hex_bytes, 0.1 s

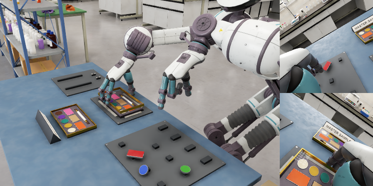R -88 512 983, 1 100 0, -83 1 -56, 110, tips 22 -8 153, 29 122 156, 6 122 154. L 122 412 776, 0 100 -1, 74 1 67, 85, tips 21 14 151, 21 -129 153, 8 -54 93. Camera 554, 0 45 89, 100 0 0

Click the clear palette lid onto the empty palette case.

7F87F18237E980B80E32D800800800800800800800800800800800800800800800492800800800800800800800800800
